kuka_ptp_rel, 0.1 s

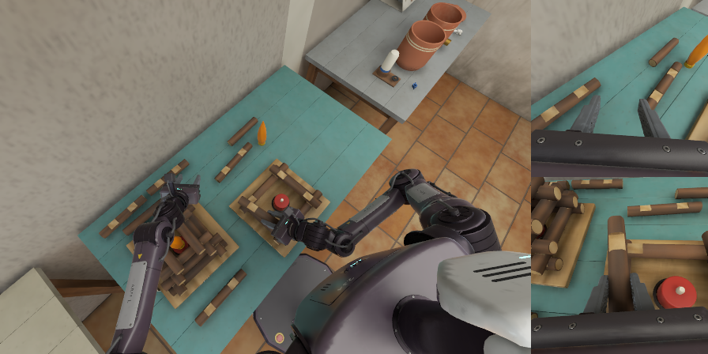R joints 29 36 -97 125 52 -63 -155, 374 10 115, 68 30 -67, 39 -92 0, 29. L joints 48 56 -65 94 -26 -11 -110, 633 175 151, 65 -46 -60, -57 -82 1, 52. Torso joints 791. Base. Camera 231 167 964, 30 -25 -92, -54 -84 5

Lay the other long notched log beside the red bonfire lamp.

R: PTP_REL {A1 1.86, A2 -1.08, A3 -2.09, A4 -0.97, A5 4.10, A6 -1.20, A7 -0.53}
R: GRIP(0.0)
L: PTP_REL {A1 0.04, A2 0.06, A3 0.04, A4 0.11, A5 -0.07, A6 -0.03, A7 0.07}
